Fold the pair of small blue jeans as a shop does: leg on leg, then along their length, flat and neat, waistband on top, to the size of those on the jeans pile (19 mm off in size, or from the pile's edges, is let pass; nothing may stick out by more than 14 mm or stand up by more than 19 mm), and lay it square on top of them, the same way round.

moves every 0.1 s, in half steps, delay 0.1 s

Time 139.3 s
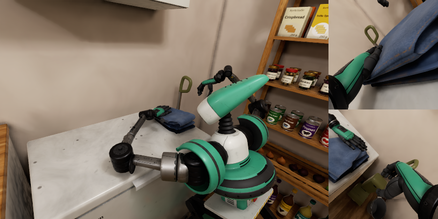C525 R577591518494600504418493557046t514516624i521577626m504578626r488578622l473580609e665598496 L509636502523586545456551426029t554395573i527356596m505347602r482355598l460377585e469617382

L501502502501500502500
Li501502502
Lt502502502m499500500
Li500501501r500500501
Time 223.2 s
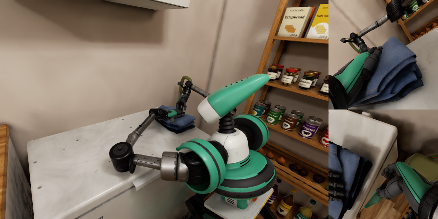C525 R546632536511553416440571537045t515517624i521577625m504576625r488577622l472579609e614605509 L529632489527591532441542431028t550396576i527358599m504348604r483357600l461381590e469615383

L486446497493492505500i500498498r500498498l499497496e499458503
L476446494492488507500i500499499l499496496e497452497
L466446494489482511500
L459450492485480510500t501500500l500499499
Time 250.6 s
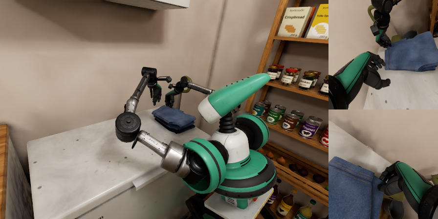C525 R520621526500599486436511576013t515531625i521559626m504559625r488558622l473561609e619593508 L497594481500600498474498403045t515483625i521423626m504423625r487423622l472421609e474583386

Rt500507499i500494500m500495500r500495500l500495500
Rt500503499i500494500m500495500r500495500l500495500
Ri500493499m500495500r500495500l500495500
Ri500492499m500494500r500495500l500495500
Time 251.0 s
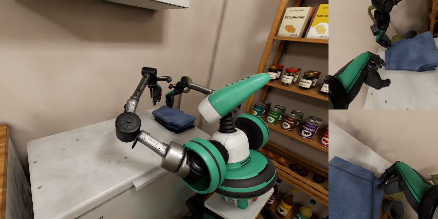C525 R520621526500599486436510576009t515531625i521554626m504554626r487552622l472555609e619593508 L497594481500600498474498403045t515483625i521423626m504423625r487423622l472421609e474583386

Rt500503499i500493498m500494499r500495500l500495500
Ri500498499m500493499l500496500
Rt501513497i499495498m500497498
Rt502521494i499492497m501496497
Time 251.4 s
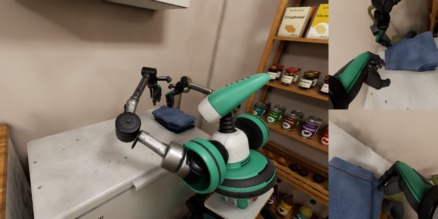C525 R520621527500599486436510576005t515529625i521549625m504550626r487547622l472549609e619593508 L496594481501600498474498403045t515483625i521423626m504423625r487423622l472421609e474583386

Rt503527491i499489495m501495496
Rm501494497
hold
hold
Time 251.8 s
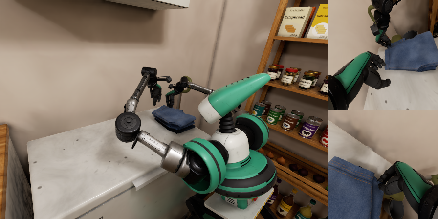C525 R520621526500599486436510576002t515534624i522550625m504551626r487547622l472549609e619593508 L497594481500600498474498403045t515483625i521423626m504423625r487423622l472421609e474583386

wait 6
R500508500
hold
R500506500
hold
hold
hold
R500500500
R500502500
R500502500
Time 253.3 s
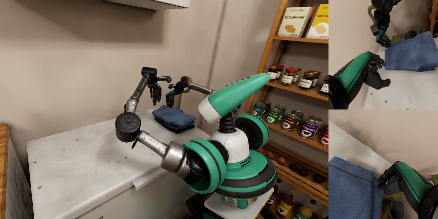C525 R520620526500599486436511576002t515534624i522550625m504551626r487547622l472549609e619593508 L497594481500600498474498403045t515483625i521423626m504423625r487423622l472421609e474583386

R502500499
R502498499
hold
R503500501
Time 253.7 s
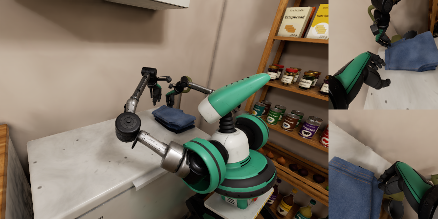C525 R520620526500599486436511576002t515534624i522550625m504551626r487547622l472549609e619593508 L496594481500600498474498403045t515483625i521423626m504423625r487423622l472421609e474583386

R503500503500502500500
R504500505
R504500505500502500500
R506502504500504500500t502522492
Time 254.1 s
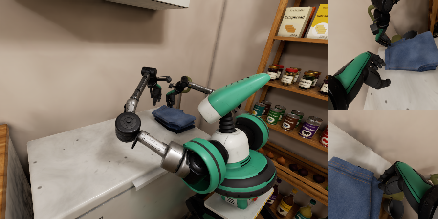C525 R521620527500599486436511576001t515535624i522550625m504551626r487547622l472549609e619593508 L496594481500600498474498403045t515483625i521423626m504423625r487423622l472421609e474583386

R506502504
R506500504502504499500
R506500504
R506500504500504500500
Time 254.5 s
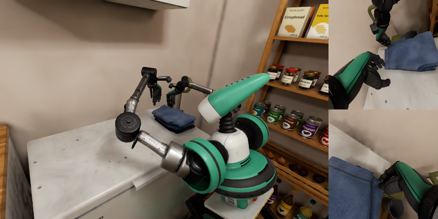C525 R522620528500599487438510578001t515535624i522550626m504551626r487547622l472549609e620593508 L496594481500600498474498403045t515483625i521423626m504423625r487423622l472421609e474583386

hold
hold
R501502502
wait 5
R502500499500502500500
hold
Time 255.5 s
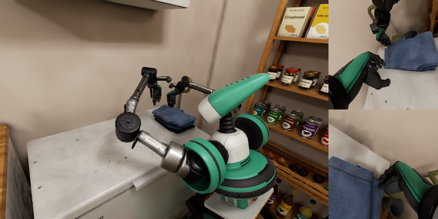C525 R522620528499599486440511579001t515535624i522550626m504551626r487547622l472549609e620593508 L496594481500600498474498403045t515483625i521423626m504423625r487423622l472421609e474583386

R504500499502502499500
R504500499502502499500
R504500499500504500500
R504500499
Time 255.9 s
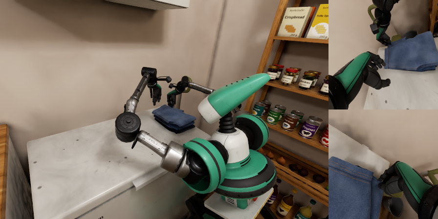C525 R523620528499599487441510580001t515535624i522551626m504552626r487547622l472549609e620593508 L496594481501600498474498403045t515483625i521423626m504423625r487423622l472421609e474583386

R504500499500502500500
R503500497500502500500
R503500497500502500500
R503500497500502500500
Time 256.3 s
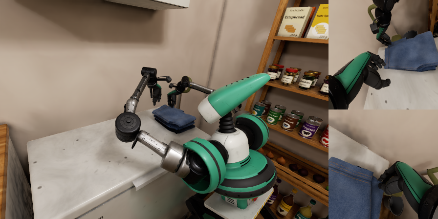C525 R523620528499599486443511581001t515535624i522551626m504552626r487547622l472549609e621593508 L496594481501600498474498403045t515483625i521423626m504423625r487423622l472421609e474583386

R502500499500502500500
R502500499
hold
hold
hold
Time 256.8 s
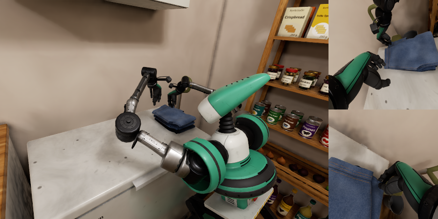C525 R523620527499599486444511582001t515535624i522551626m504552626r487547622l472549609e621593508 L496594481500600498474498403045t515483625i521423626m504423625r487423622l472421609e474583386

Rt502518494i498490496m500496497r500503500l500502500
Rt501504498i499504500m500507499r499511501l498512502
Rt501488500i500520500m500518500r499522502l499524501
Rt501481500i500523499m500522500r500522500l500525500
Rt500479501i499522499m500517500r501515499l502516499
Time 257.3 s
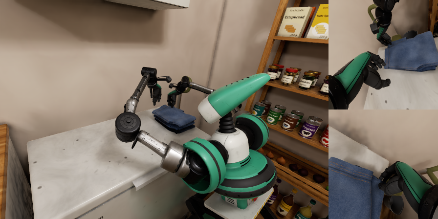C525 R523620527499599486444511582024t515528624i522566626m504567626r487566623l471570611e621593508 L496594481500600498474498403045t515483625i521423626m504423625r487423622l472421609e474583386

Rt500483500i499511500r501508498l502508499
Rt500489499i499503500r500506499l501504499
Rm500501500
Rt500501500r500503500
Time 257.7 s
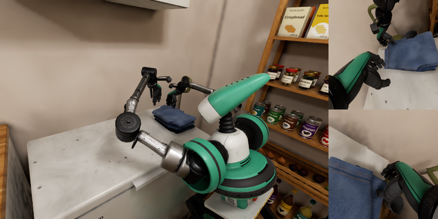C525 R523620527499599486444511582050t515511623i521577625m504576625r487576621l472579609e621593508 L496594481500600498474498403045t515483625i521423626m504423625r487423622l472421609e474583386

Rt500505501
Rt500506501
hold
hold
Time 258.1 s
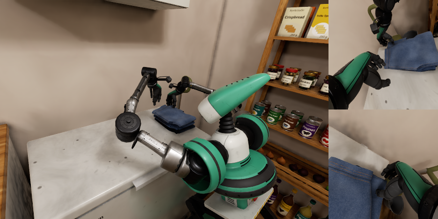C525 R523620527499599486444511582045t515517624i521576625m504576625r487577621l472579609e621593508 L496594481500600498474498403045t515483625i521423626m504423625r487423622l472421609e474583386

hold
R500492500
R500480500
R502472499
R502468499
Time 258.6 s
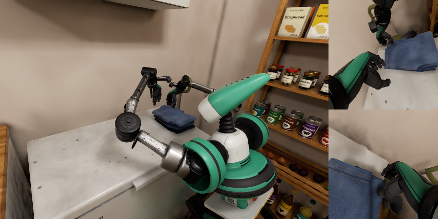C525 R523617527499599486444511582044t515517624i521576625m504576625r487577621l472579609e620592508 L496594481500600498474498403045t515483625i521423626m504423625r487423622l472421609e474583386

R503472503
R506482504
R509494507496498501500
R512500510490494502500
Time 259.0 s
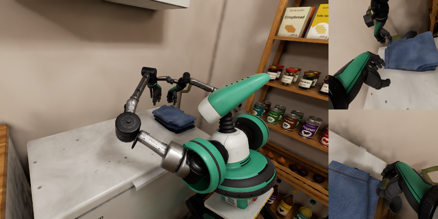C525 R525613528498599486443511581044t515517624i521576625m504576625r487577621l472579609e621591507 L496594481500600498474498403045t515483625i521423626m504423625r487423622l472421609e474583386

R518502515484492502500
R524500519479490501500
R527500522475488501500
R528504524470486499500
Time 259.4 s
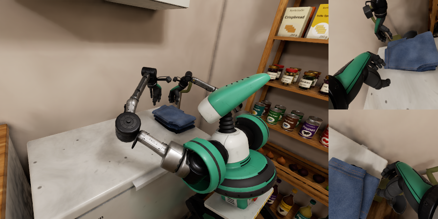C525 R529613531499596471437522575044t515517624i521576625m504576625r487577621l472579609e623593508 L496594481500600498474498403045t515483625i521423626m504423625r487423622l472421609e474583386

R528504524468486499500
R527504520467488497500
R525506516471492496500
R522508513473494495500
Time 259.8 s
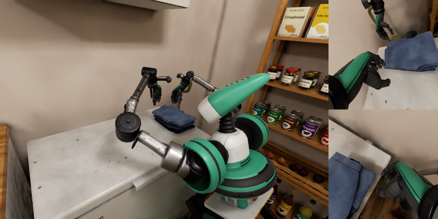C525 R535614535504587451432538563044t515517624i521576625m504576625r487577621l472579609e620595508 L496594481500600498474498403045t515483625i521423626m504423625r487423622l472421609e474583386

R519510512475496496500
R518516508475498496500
R520522508476498494500
R519526506478498493500
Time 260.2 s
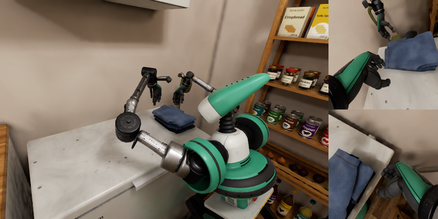C525 R539617537507576436432551553044t515517624i521576625m504576625r487577621l472579609e617596508 L496594481500600498474498403045t515483625i521423626m504423625r487423622l472421609e474583386

R518528502478500493500
R518532502481502494500
R517532500481502494500
R517534500483502494500
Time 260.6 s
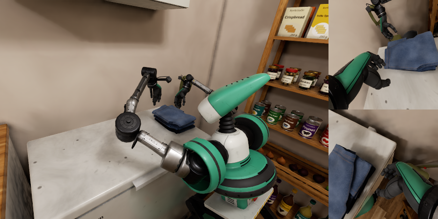C525 R543623537510566425435561545044t515517624i521576625m504576625r487577621l472579609e615600509 L496594481500600498474498403045t515483625i521423626m504423625r487423622l472421609e474583386

R513534500483502494500
R512532498485502493500
R511528496487504494500
R509526496490504495500
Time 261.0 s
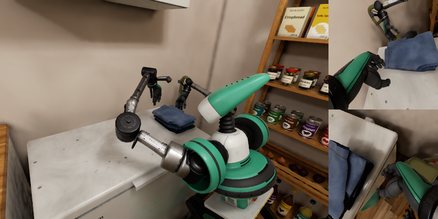C525 R545630536511556418438569539044t515517624i521576625m504576625r487577621l472579609e614603509 L496594481501600498474498403045t515483625i521423626m504423625r487423622l472421609e474583386

R507520497492502496500
hold
hold
hold
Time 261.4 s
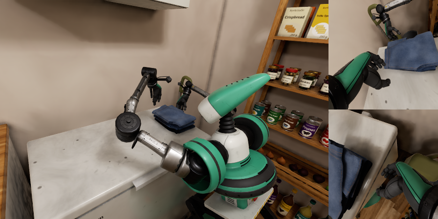C525 R546632536511553416440571537044t515517624i521576625m504576625r487577621l472579609e614605509 L496594481500600498474498403045t515483625i521423626m504423625r487423622l472421609e474583386

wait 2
R507492502t500495500i500506500m500506500r500506500l500505500 L498496494t500505500i500495500m500495500r500495500l500495500
R514484503503500501500t500489500i500511500m500512500r500511500l500511500 L495494487t500511500i500490500m500490500r500489500l500489500
R518478504t500484500i500516500m500516500r500516500l501512499 L496492482500498500500t500516500i500485500m500485500r500484500l500486498
R520474503505500502500t500482500i500517500m500517500r500517500l501512497 L495490481t500518500i500483500m500483500r500483500l500486496
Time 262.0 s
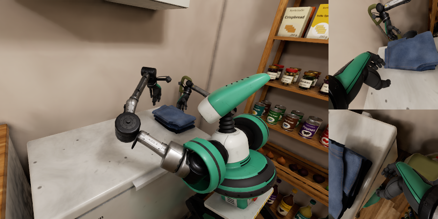C525 R548630536511554417440570538059t515510624i521584625m504584626r487585622l472588609e616604509 L496593479500600498474498403058t515490625i521416626m504416626r487416622l472412609e474583384

R523472504505498502500t500482499i500514500m500518500r500518500l500511495 L492490479498498501500t500518499i500483499m500482500r500486499l500487494
R525470504505498502500t500486498i500510499m500514499r500511500l500508496 L492490478498498501500t500514498i500487498m500486500r500489500l500490495
R527468503505498502500i500506499r500507500l499507496 L493490475r500492500l500494497
R528466500507498502500i500505499m500503500r500504500l499506497 L490488474500498500500r500494500
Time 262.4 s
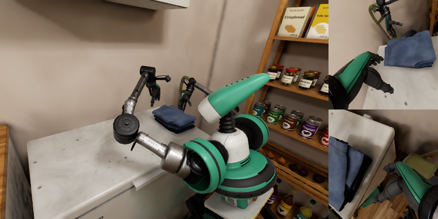C525 R552625537511557419438568540096t515490623i521602625m504605625r487604622l473597606e621602509 L494592475500600497476497403096t515510624i521396625m504396626r487398622l472398603e473583381

R528464500508498504500t500499500l499506497 L490486474500496500500
R525462497508498504500r500501500l499506497 L491486471
R524462495508498504500 L491488471498498501500
R526460495510498503500 L489488472498498501500
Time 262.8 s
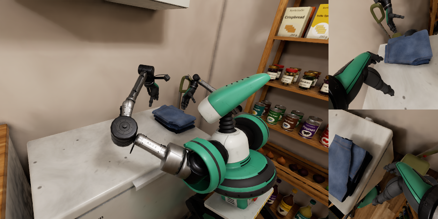C525 R558618537511562422436564542096t515487623i521606624m504606626r487607622l472603603e627599509 L492589469500600497478497403096t515512623i521397625m504394626r487394622l472396602e472583377

R525458493510498503500 L489488472498498501500
R524458491510498503500e526478497 L489486470498498501500
R524460491510498505500 L489486472498496501500e499496475
R524460491510498505500 L489486472e500494477
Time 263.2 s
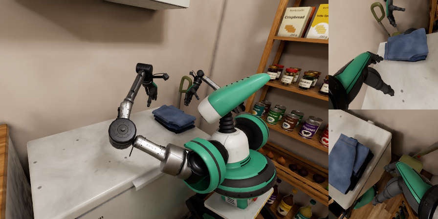C525 R563609536510568427434560546096t515488623i521606624m504606626r487607622l472605602e633596508 L490587463500600496480496402096t515512623i521397625m504394626r487394622l472396602e472582373

R524460489512498504500 L492488473498498501500e499496481
R521462488511498502500 L492490473e499498481
R521464488511498502500 L491490476500498500500
R519466487510498503500 L491490476
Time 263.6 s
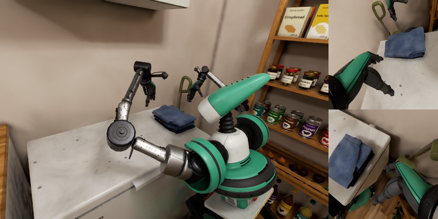C525 R568602534509574433432554550096t515488623i521606624m504606626r487607622l472605602e637593507 L488584458500600496481496402096t515512623i521397625m504394626r487394622l472396602e471582368

R517466487510500503500 L492490479498498501500
R515470488510500503500 L493490481
R513474489510498503500 L494490483498498501500
R511478489507498502500 L494492485500498500500
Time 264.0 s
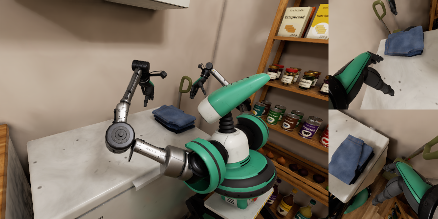C525 R571596532508579439431549553096t515488623i521606624m504606626r487607622l472605602e641592506 L487583454499600495482495402096t515512623i521397625m504394626r487394622l472396602e471582366

R506486493 L496496491
hold
hold
hold
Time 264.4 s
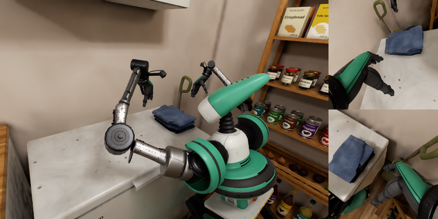C525 R572593531508580440430547554096t515488623i521606624m504606626r487607622l472605602e641591506 L486582452499600495483495402096t515512623i521397625m504394626r487394622l472396602e471582365

L502498499
hold
hold
hold
